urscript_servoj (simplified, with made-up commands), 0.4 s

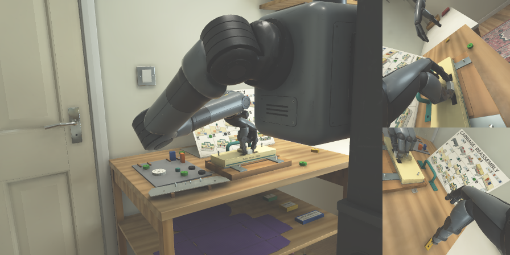R joints 48 109 -69 112 121 -31 -31, 499 -437 124, 0 0 -100, 85 53 -1, 96, tips 16 -9 123, 29 103 124, 6 103 125, -18 103 121. L joints 49 25 -62 104 54 -60 1, 480 -135 70, 2 -2 -100, -23 97 -3, 8, tips 17 -29 123, 25 -63 125, 6 -45 63, -14 -42 56. Torso joints 678. Base. Camera -366 546 356, 87 -46 -18, -47 -88 -4
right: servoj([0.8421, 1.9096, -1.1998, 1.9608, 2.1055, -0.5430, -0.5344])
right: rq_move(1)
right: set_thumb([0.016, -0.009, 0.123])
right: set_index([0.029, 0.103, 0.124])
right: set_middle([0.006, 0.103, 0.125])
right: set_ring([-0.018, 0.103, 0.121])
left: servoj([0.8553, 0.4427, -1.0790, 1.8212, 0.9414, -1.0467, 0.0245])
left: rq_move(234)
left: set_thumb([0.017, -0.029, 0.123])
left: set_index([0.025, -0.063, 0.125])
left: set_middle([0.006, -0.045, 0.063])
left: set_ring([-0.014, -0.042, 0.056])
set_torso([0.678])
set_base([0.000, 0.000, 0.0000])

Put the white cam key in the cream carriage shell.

right: servoj([0.8423, 1.9085, -1.1996, 1.9599, 2.1047, -0.5437, -0.5336])
right: rq_move(3)
right: set_middle([0.006, 0.103, 0.124])
right: set_ring([-0.017, 0.104, 0.121])
left: servoj([0.8536, 0.4417, -1.0805, 1.8179, 0.9405, -1.0442, 0.0229])
left: rq_move(235)
left: set_thumb([0.017, -0.028, 0.123])
left: set_ring([-0.013, -0.042, 0.056])
set_base([0.000, 0.000, -0.0002])
